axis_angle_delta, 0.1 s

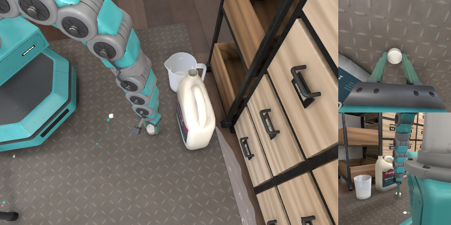R 531 213 21, 0 0 -100, -100 -5 0, 40. Camera 815 -47 917, -27 36 -89, 82 58 -1

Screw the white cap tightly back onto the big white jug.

position: 0.0 0.0 1.0; rotation: -0.06 0.07 1.00 1.0; gripper: 3.0
